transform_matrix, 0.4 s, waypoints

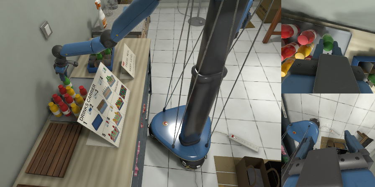R 321 -494 975, 0 0 -100, 0 -100 0, 94. L 260 829 932, 9 24 -97, 94 -34 1, 29. Base. Camera -736 491 1761, 64 -11 -76, -25 -96 -7
right matrix: 1.000 0.000 -0.002 0.321 0.000 -1.000 -0.002 -0.494 -0.002 0.002 -1.000 0.975; gripper: 0.094
left matrix: 0.329 0.940 0.093 0.260 0.909 -0.341 0.240 0.829 0.258 0.006 -0.966 0.932; gripper: 0.029
base: 0.000 0.000 0.000

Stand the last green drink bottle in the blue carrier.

right matrix: 1.000 0.000 -0.001 0.321 0.000 -1.000 -0.001 -0.495 -0.001 0.001 -1.000 0.974
left matrix: 0.329 0.940 0.094 0.302 0.908 -0.342 0.242 0.792 0.260 0.006 -0.966 0.997; gripper: 0.023
